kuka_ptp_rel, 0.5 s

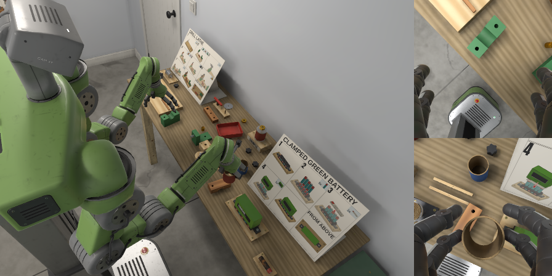R joints -15 -27 85 52 35 -100 111, 554 -53 173, 40 18 -90, 42 -91 1, 49, tips 19 -32 147, 18 32 146, -18 33 147, -18 -33 147. L joints 33 -16 67 71 125 142 -132, 451 435 187, 17 11 -98, 72 -70 5, 126, tips 18 74 147, 18 -74 147, -18 -74 147, -18 74 147. Torso joints 817. Base. Camera 80 -584 1113, 37 57 -74, 87 -50 4

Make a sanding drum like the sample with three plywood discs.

R: PTP_REL {A1 -12.97, A2 9.12, A3 -2.21, A4 -6.94, A5 0.50, A6 -0.12, A7 -1.35}
R: GRIP(48.6)
